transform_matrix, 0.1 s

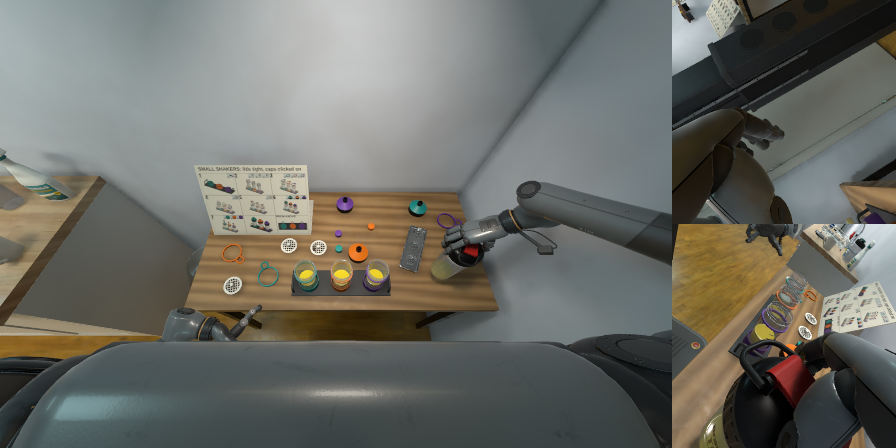R 418 -391 1029, 0 0 -100, 6 100 0, 92, tips 17 -12 121, 28 97 124, 6 96 125, -16 86 121. L 204 206 930, 45 -86 -23, 89 45 6, 96, tips 17 20 118, 30 -112 121, 6 -115 120, -19 -114 117. Base. Head 0 58. Camera 120 -1 1655, 53 0 -85, 0 -100 0
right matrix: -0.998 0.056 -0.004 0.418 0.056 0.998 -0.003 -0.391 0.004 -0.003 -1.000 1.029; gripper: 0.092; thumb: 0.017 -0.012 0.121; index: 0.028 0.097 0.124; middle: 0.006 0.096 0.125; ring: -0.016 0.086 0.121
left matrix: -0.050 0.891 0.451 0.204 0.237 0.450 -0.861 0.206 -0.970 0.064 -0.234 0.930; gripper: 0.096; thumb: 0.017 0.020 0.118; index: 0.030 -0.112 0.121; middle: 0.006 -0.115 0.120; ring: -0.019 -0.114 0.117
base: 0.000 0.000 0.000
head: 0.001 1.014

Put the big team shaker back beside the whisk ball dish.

right matrix: -0.977 0.211 0.004 0.435 0.211 0.977 -0.007 -0.408 -0.006 -0.006 -1.000 1.028; gripper: 0.077; thumb: 0.018 0.018 0.124; index: 0.025 0.059 0.122; middle: 0.005 0.075 0.123; ring: -0.016 0.084 0.121
left matrix: -0.047 0.891 0.451 0.203 0.234 0.449 -0.862 0.207 -0.971 0.065 -0.230 0.931; index: 0.031 -0.116 0.118; middle: 0.006 -0.114 0.120
